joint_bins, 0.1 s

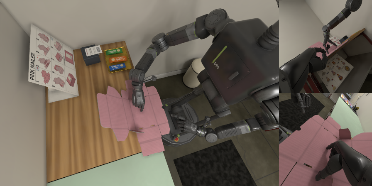R joints 39 30 -55 91 68 -69 -42, 417 -79 820, 0 -9 -100, 10 99 -9, 69, tips 15 -12 123, 15 101 125, 6 44 75, -10 40 66, -22 39 59. L joints -42 6 -2 103 129 -42 -135, 220 96 779, 62 -48 -62, -49 38 -78, 0, tips 33 -78 95, 29 -110 121, 6 -40 64, -9 -38 59, -22 -38 55. Torso joints 359. Base. Camera 561 226 1665, -17 -40 -90, -96 29 6

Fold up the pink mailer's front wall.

128 128 128 128 128 128 128 144 128 128 128 128 128 128 128 128 128 128 128 128 128 128 128 135 123 127 117 126 126 124 0 128 128 128 128 128 128 128 128 128 128 128 128 128 128 128 128 128 128 128
